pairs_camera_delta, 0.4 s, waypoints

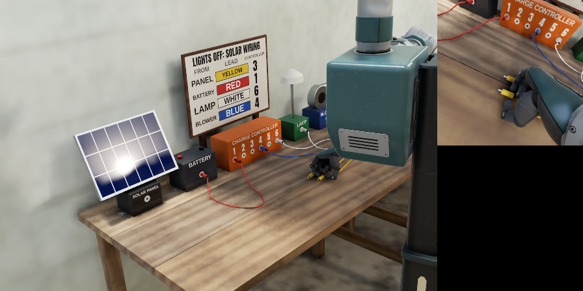R 369 119 1688, -17 98 13, -70 -21 68, 12, tips 17 28 106, 18 66 108, 7 43 74, -10 40 66, -22 39 59. Base. Camera 770, -8 -92 -37

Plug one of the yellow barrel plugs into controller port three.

position x=+3 y=+7 z=+0 rotation rx=+0.1 ry=-0.1 rz=+0.0 grip=+1 thumb thumb_x=+0 thumb_y=+0 thumb_z=+0 index index_x=+0 index_y=+1 index_z=+0 middle middle_x=+0 middle_y=+0 middle_z=+0 ring ring_x=+0 ring_y=+0 ring_z=-1 little little_x=+0 little_y=+0 little_z=+0 | base forward=+0 left=+0 turn_left=+0.0
